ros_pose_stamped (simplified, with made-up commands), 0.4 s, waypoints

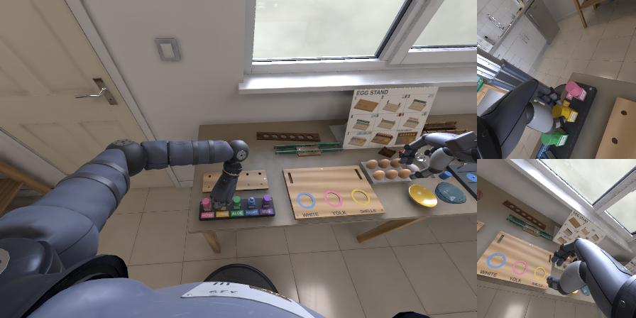R 439 -380 1142, 0 0 -100, 100 0 0, 29, tips 15 25 124, 23 69 125, 6 69 125, -10 40 66, -22 39 59. L 392 120 873, 0 -2 -100, 93 -38 0, 19, tips 15 -27 125, 24 -61 125, 5 -61 125, -11 -43 56, -22 -41 51. Base. Head 9 53. Camera 123 12 1505, 60 9 -79, 15 -99 0
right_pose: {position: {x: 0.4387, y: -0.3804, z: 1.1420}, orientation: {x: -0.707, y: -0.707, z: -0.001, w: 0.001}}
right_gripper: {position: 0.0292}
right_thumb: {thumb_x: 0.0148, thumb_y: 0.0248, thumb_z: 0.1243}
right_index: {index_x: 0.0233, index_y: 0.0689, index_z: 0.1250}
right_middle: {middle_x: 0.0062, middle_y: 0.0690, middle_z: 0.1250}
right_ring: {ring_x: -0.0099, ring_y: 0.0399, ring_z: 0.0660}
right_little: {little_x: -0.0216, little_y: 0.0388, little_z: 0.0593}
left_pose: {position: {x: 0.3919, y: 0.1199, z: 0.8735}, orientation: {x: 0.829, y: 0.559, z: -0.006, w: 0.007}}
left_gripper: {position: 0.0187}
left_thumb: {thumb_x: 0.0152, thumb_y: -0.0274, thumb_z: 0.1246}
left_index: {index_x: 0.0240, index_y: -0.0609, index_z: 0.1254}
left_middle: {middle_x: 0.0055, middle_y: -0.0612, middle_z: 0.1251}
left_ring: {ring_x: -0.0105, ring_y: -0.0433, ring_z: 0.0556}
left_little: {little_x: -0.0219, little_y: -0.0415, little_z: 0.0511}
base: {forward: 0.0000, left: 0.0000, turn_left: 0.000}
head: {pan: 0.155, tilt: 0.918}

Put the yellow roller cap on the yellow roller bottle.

right_pose: {position: {x: 0.4388, y: -0.3803, z: 1.1424}, orientation: {x: -0.707, y: -0.707, z: -0.001, w: 0.001}}
right_gripper: {position: 0.0291}
right_thumb: {thumb_x: 0.0146, thumb_y: 0.0248, thumb_z: 0.1243}
right_index: {index_x: 0.0234, index_y: 0.0687, index_z: 0.1249}
right_middle: {middle_x: 0.0062, middle_y: 0.0682, middle_z: 0.1249}
right_ring: {ring_x: -0.0099, ring_y: 0.0400, ring_z: 0.0656}
right_little: {little_x: -0.0215, little_y: 0.0388, little_z: 0.0593}
left_pose: {position: {x: 0.3939, y: 0.1202, z: 0.8735}, orientation: {x: 0.828, y: 0.560, z: -0.005, w: 0.008}}
left_gripper: {position: 0.0197}
left_thumb: {thumb_x: 0.0152, thumb_y: -0.0257, thumb_z: 0.1246}
left_index: {index_x: 0.0243, index_y: -0.0626, index_z: 0.1254}
left_middle: {middle_x: 0.0055, middle_y: -0.0629, middle_z: 0.1252}
left_ring: {ring_x: -0.0108, ring_y: -0.0437, ring_z: 0.0553}
left_little: {little_x: -0.0213, little_y: -0.0413, little_z: 0.0521}
base: {forward: -0.0006, left: 0.0000, turn_left: 0.001}
